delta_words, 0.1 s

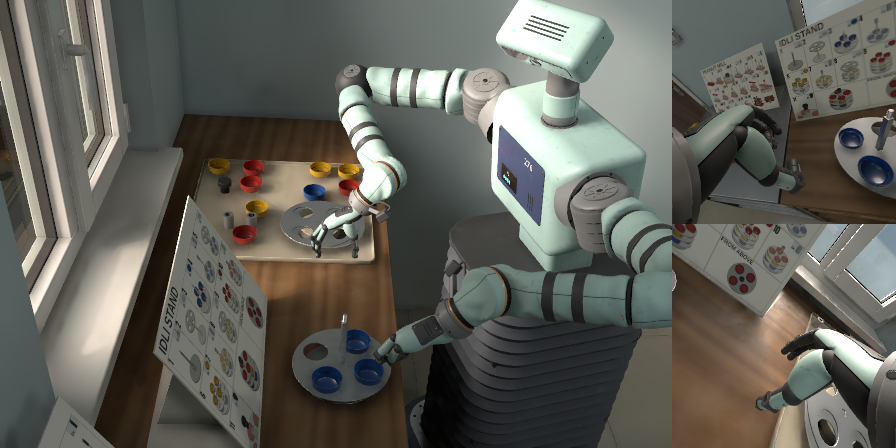R 49 994 1286, 3 99 -17, -100 3 5, 66, tips 13 0 105, 17 79 106, 3 79 105. L 142 867 854, -20 93 31, 87 2 50, 27, tips 14 -12 90, 13 -66 91, 5 -36 62. Base. Camera 1070, 3 58 81, 100 -5 0

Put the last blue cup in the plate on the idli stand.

R left 8 down 1 away 54 tipaway 2 cw 7 open 1i500500500m501500500 L right 0 tipaway 0 open 1t500500500i500500500m500500500 B500500500
